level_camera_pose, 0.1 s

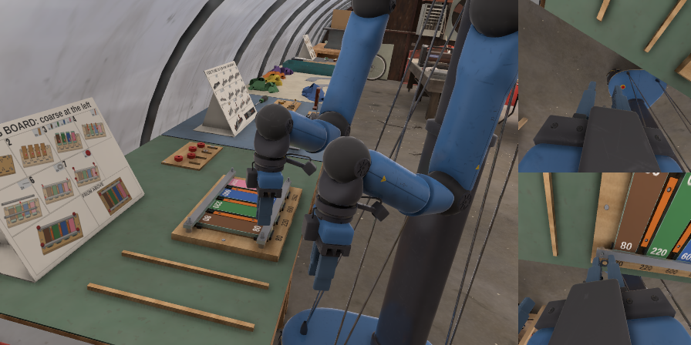R 49 438 797, 0 100 1, -13 -1 99, 15. L 148 436 592, -5 100 -3, -8 3 100, 32. Base. Camera 530, 3 38 92, 100 -9 0
R512609449500600501487499599015 L537609398495600497492503600032 B500500500

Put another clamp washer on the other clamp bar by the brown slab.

R513612448500600500486500599000
